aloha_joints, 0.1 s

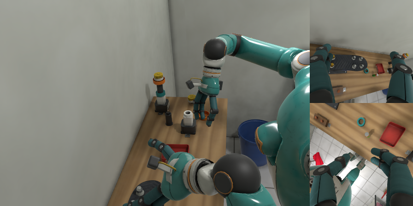R joints 89 58 -45 127 -83 88 -39, 370 -55 1051, 9 35 -93, 64 -74 -22, 47, tips 0 -34 146, 12 29 147, -12 29 147. L joints 5 80 53 134 87 -72 145, 416 348 1189, 83 -26 -48, -3 -90 43, 126, tips 0 75 145, 12 -74 147, -12 -74 147. Torso joints 456. Base. Camera 198 722 1650, 34 -76 -55, -93 -34 -11
[0.084, 1.393, 0.928, 2.344, 1.519, -1.259, 2.533, 1.00, 0.000, 0.075, 0.145, 0.012, -0.074, 0.147, -0.012, -0.074, 0.147, 1.553, 1.009, -0.779, 2.219, -1.443, 1.527, -0.687, 0.37, 0.000, -0.034, 0.146, 0.012, 0.029, 0.147, -0.012, 0.029, 0.147, 0.456, 0.000, 0.000, 0.000]

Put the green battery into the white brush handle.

[0.084, 1.392, 0.928, 2.344, 1.520, -1.258, 2.531, 1.00, 0.000, 0.075, 0.145, 0.012, -0.074, 0.147, -0.012, -0.074, 0.147, 1.585, 0.916, -0.876, 2.130, -1.503, 1.575, -0.685, 0.23, 0.000, -0.028, 0.144, 0.012, 0.023, 0.145, -0.012, 0.023, 0.145, 0.456, 0.000, 0.000, 0.000]
